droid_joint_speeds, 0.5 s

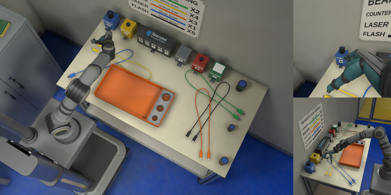R joints 38 32 40 101 60 25 -41, 586 103 139, 4 73 -68, 100 -5 1, 61, tips 13 -11 103, 13 89 104, 5 36 62. Torso joints 534. Base. Camera -44 -604 1619, 28 20 -94, 50 -87 -3

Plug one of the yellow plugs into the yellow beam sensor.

[0.02, 0.09, 0.02, 0.01, 0.06, -0.04, -0.14, 0.25, 0.000, 0.000, 0.000, -0.001, -0.002, -0.001, 0.000, 0.000, 0.000, 0.001, 0.000, 0.000, 0.000]
